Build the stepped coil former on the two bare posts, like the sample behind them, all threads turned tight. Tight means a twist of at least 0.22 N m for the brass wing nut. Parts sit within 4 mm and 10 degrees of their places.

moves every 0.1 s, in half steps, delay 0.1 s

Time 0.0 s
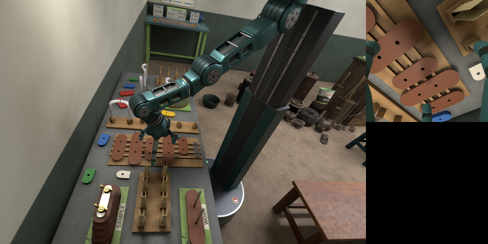C540 R496649385500600500413500451148t500416653i573542653m427542653e533566408

hold
R494500507500506500500t500506500i495497500m505497500
R487502516499518503500t500512500i490494500m510494500
R477502529499530503500t500511500i490494500m510494500
R471502540499540503500t500509500i491495500m509495500
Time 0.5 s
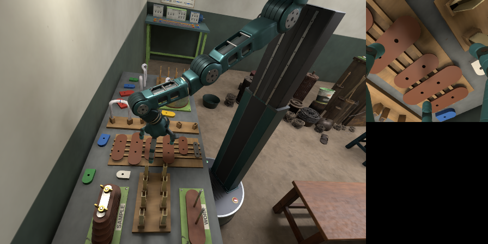C540 R493649388499600500407499462130t500427653i563537653m437537653e531566411

R466500544499546503500t500506500i491495500m509495500
R469502547499546503500t500505500i491495500m509495500
R470500549499546503500t500505500i491495500m509495500
R474500549500548500500t500507500i491495500m509495500
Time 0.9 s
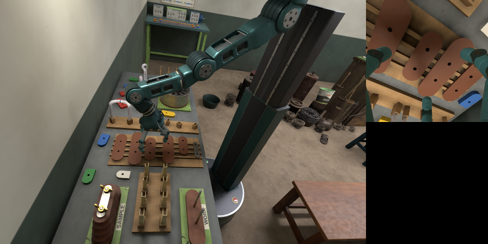C540 R486649398497600500400497496109t500434653i553531653m447531653e528567419

R476498548499548498500t500508500i491495500m509495500
R476498548499546498500t500508500i490494500m510494500
R479498549499546496500t500508500i490494500m510494500
R480498549499546496500t500508500i491495500m509495500
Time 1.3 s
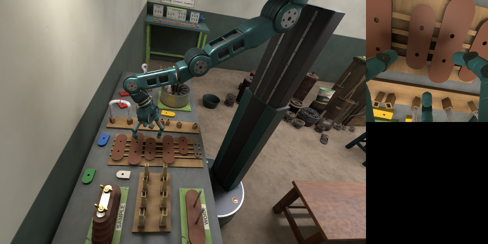C540 R481649408499600500405499531085t500444653i542524653m458524653e525566428

R484496536498526501500t500508500i495497500m505497500
R485496517498492505500t500509500i497498500m503498500
R481494501496464512500t500501499i497498499m503498499
R474492495495446519500t500508499i488493497m512493497
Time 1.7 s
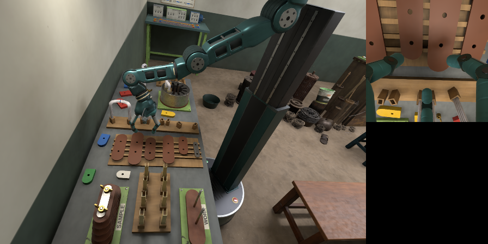C540 R477648413495600498405496531070t500453653i536521653m464521653e524566431

R474494493493438520500t500503500i500500499m500500499
R473492496493436520500t500505500i503502500m497502500
R471490498495436521500i506503501m494503501
R474490500495436519500
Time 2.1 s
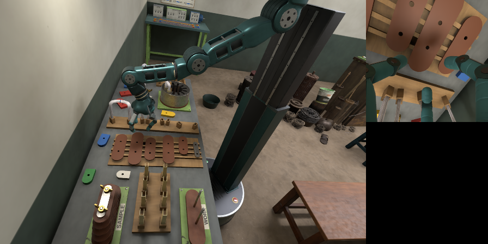C540 R471646412483598488403482486066t500458652i535520652m465520652e525568430

R475488497495436519500
R478488498496436517500
R482488498500434515500
R483486500501434514500
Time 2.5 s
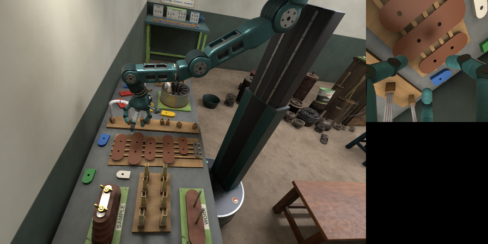C540 R466643411480595476423470444066t500458652i536521652m464521652e527570429

R487486501503434512500
R491484504504434509500
R496484506506434509500
R501482508509434507500
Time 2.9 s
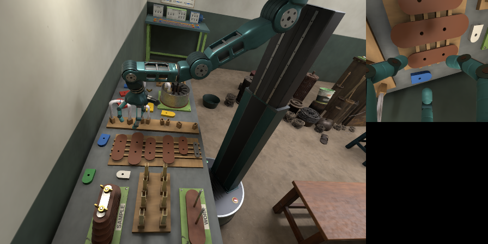C540 R464640412487594470462467414066t500458652i536521652m464521652e529572429

R507478512513436506500
R513472521515436505500
R516466535519436503500
R518462551523436504500
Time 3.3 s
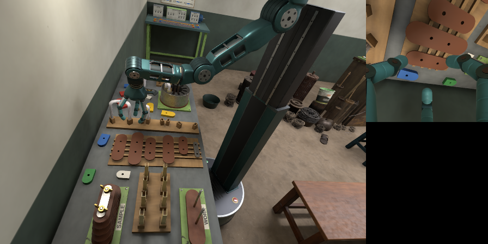C540 R466634417497597476508477403066t500458652i536521652m464521652e534577429

R520460567526438505500
R521462580527440504500
R518468577527448502500
R512478558520460501500
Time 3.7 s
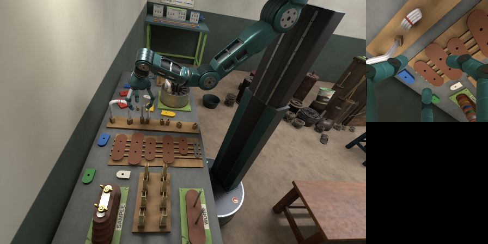C540 R470626433500600495549496413066t500458652i536521652m464521652e541585433

R507490534511478500500
R503498514506492500500
R501500502502498499500
hold
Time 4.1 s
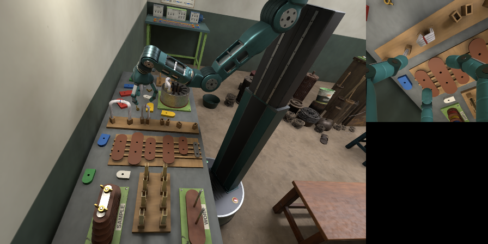C540 R471625438500600500558500418066t500458652i536521652m464521652e543587435

hold
B503500495
B512500484
B523499467
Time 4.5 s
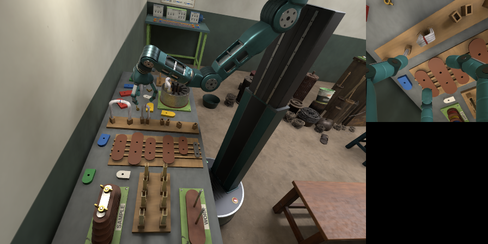C540 R470624439500600500556500417066t500458652i536521652m464521652e541587435

R493504498 B534499452
B542498441
B548497433
R497502503 B551497428
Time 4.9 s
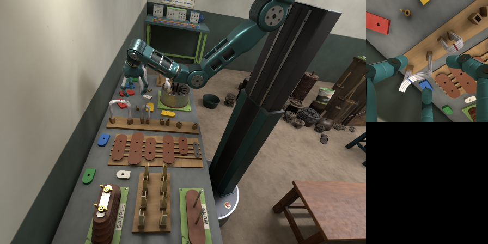C540 R453625456500600500541500409066t500458652i536521652m464521652e524587440

B550497430
B547497434
B541498442
B533498455
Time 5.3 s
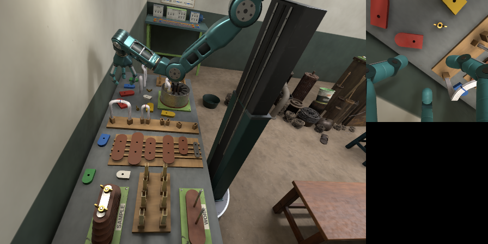C540 R438625479500600500523500403066t500458652i536521652m464521652e504587450

R504498499 B523499469
R505496496 B511499485
hold
hold
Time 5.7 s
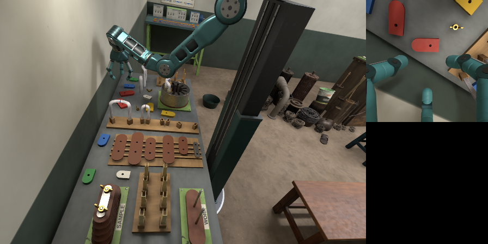C540 R434625486501600500517500401066t500458652i536521652m464521652e498587453

hold
hold
hold
hold
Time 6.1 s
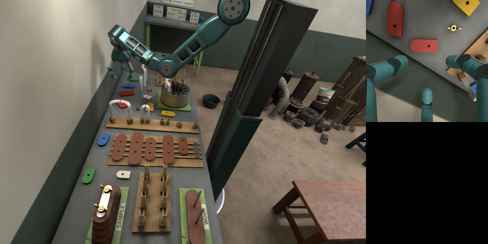C540 R435625486500600500517500401066t500458652i536521652m464521652e499587453

hold
hold
R502498499
R500500500 B500500500
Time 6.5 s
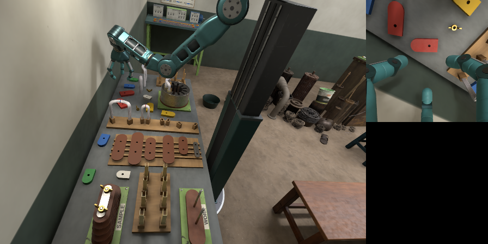C540 R435625486500600500517500401066t500458652i536521652m464521652e498587453

R498508501e500506500
R500522500e500522500
R500538500e500538500
R502546499e500544500
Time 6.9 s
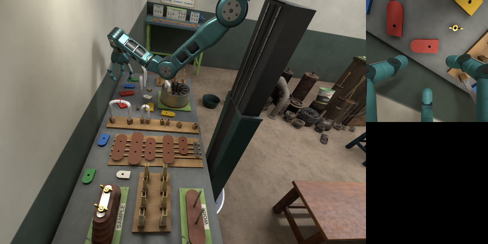C540 R435630486500600500517500401066t500458652i536521652m464521652e499591453

R500544500e500542500
R500536500e500540500
R500522500e498528501
hold
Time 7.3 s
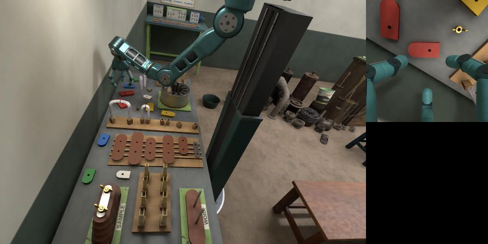C540 R435637486500600500517500401066t500458652i536521652m464521652e499599453

hold
R500500500
hold
hold
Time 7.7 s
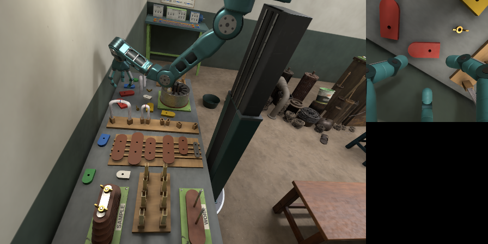C540 R435637486500600500517500401066t500458652i536521652m464521652e498599453

R501522504
R504548509
R507572512500502500500
R508582514
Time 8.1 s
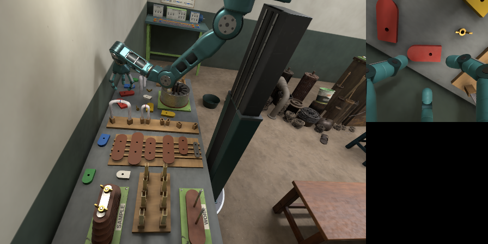C540 R435646488501600500517500401066t500458652i536521652m464521652e500601453

R506572510501502502500
R502552506501502502500
R501526502
hold
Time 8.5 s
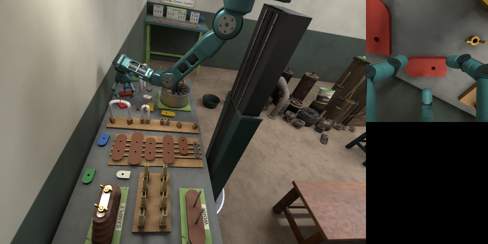C540 R436658489500600500515500401066t500458652i536521652m464521652e502602453

hold
hold
hold
Rt500510500i491495500m489506500
Rt500514500i490494500m488507500
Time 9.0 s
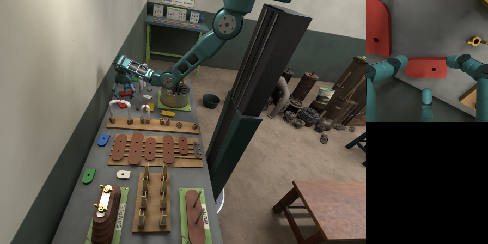C540 R436658489500600500515500401065t500460652i534520652m462522652e502602453

Rt500512500i490494500
Ri494496500m495503500
hold
hold
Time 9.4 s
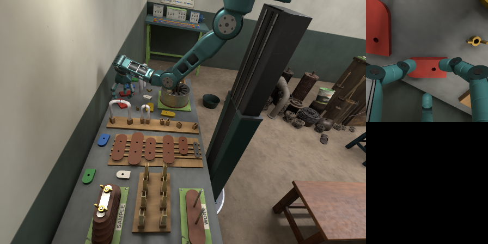C540 R436658489500600500515500401057t500472652i524514652m452528652e502602453

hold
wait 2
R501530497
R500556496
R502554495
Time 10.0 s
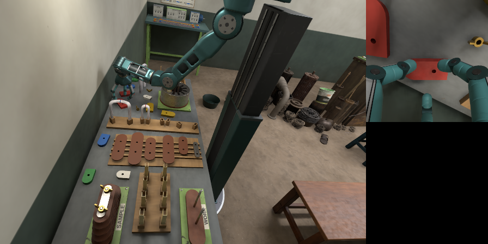C540 R436664489500600500515500401057t500472652i524514652m452528652e502602453

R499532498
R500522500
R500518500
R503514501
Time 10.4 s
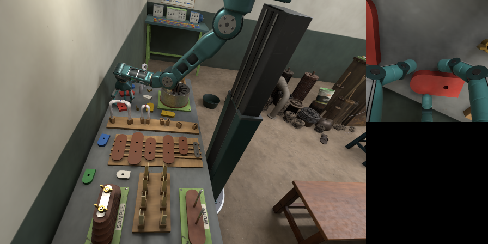C540 R436670488500600500515500401058t500472652i524514652m451528652e502601453

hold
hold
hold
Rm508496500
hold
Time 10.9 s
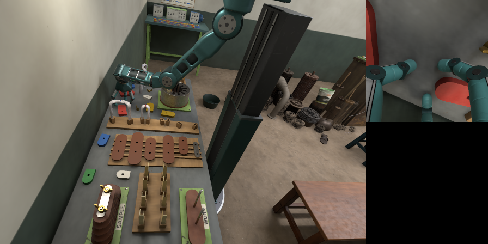C540 R436670489500600500515500401057t500472652i524514652m452528652e502601453

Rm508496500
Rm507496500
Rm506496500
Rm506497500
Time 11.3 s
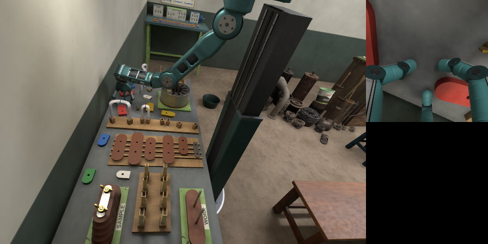C540 R436670489500600500515500401050t500472652i524514652m461522652e502601453

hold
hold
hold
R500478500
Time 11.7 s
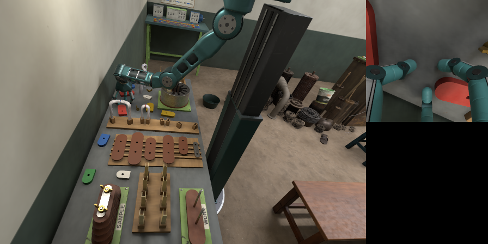C540 R436670489500600500515500401046t500472652i524514652m466520652e502601453

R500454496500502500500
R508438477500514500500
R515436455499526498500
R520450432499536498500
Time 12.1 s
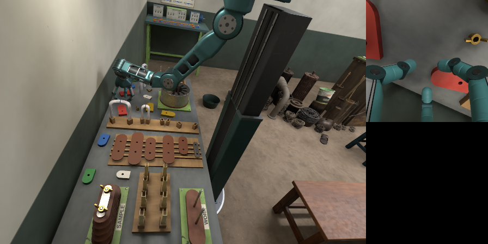C540 R438658484500600500506500400046t500472652i524514652m466520652e503603451

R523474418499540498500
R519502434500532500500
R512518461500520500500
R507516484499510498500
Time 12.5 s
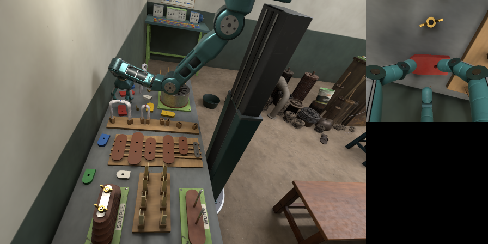C540 R442657471499600500483500401046t500472652i524514652m466520652e505604445

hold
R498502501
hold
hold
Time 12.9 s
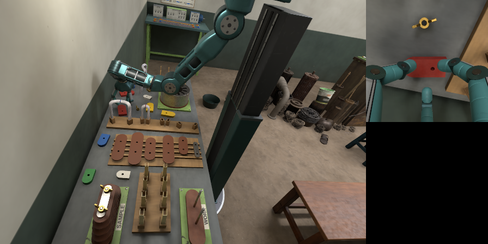C540 R442658470500600500482500402046t500472652i524514652m466520652e504604445

Rm493504500
Rm492505501
Rm492505501
Rm492504500
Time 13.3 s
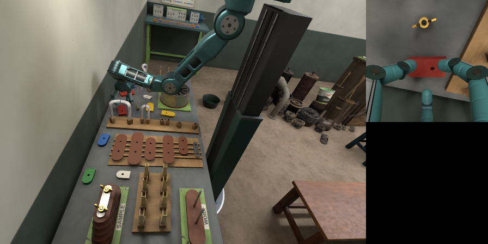C540 R442658470500600500482500402052t500472652i524514652m459524653e504604445

Rm494504499
Rm495503499
hold
hold
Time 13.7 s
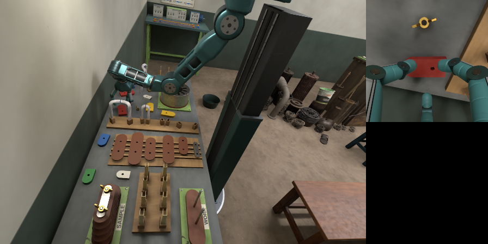C540 R442658470500600500482500402057t500472652i524514652m452528652e504604445

hold
R500528500
R500554500500498500500
R502554499
R500536500
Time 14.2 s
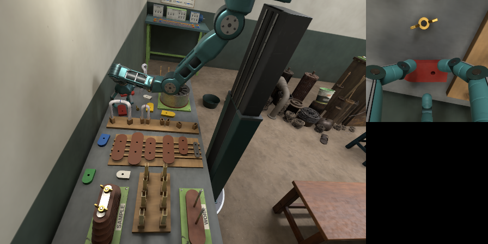C540 R442665470500600500483500402057t500472652i524514652m452528652e504604445

R500524500
R500518500
hold
R500502500
